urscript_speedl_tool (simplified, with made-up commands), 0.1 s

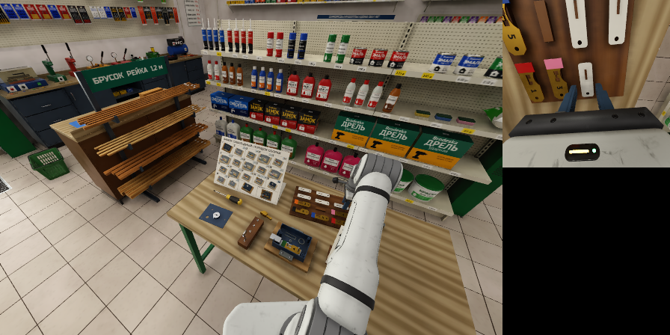R 501 780 634, 1 100 1, 35 -1 94, 35. Base. Camera 824, 0 64 77, 100 0 0

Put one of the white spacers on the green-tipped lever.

speedl(in_tool([0.008, 0.005, 0.045, 0.00, 0.00, 0.00]), a=5)
rq_move(173)
set_base([0.000, 0.000, 0.00])
